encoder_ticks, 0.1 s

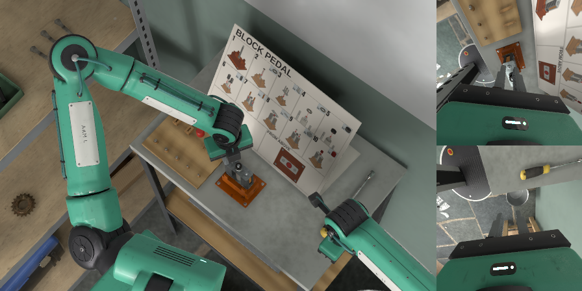R joints 122 41 -110 127 -69 78 -11, 425 -145 203, -1 1 -100, 100 0 -1, 29. L joints -47 138 43 126 109 -62 127, 455 212 146, -1 0 -100, 88 -48 -1, 16. Torso joints 605. Base. Camera -24 -319 1857, 26 31 -91, 65 -75 -7
3434,2519,797,3496,1261,2930,1926,29,1519,3622,2540,3483,3292,1347,3498,16,605,0,0,2048

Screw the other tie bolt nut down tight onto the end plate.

3434,2519,797,3496,1261,2930,1925,29,1506,3623,2536,3486,3273,1359,3564,16,604,0,0,2048
